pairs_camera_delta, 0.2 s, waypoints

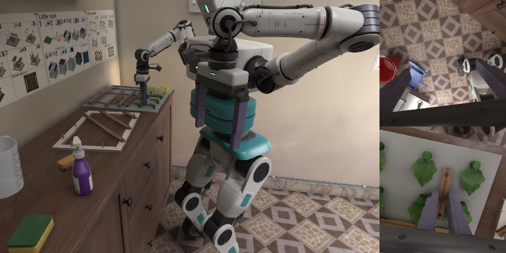R -254 -132 1468, -4 91 42, -9 42 -90, 17. L 66 15 668, -4 91 42, -56 -37 74, 128. Base. Camera 529, 4 -91 -42

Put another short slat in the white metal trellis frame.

R: position x=+0 y=-8 z=-4 grip=-17 | base forward=+0 left=+0 turn_left=+0.0
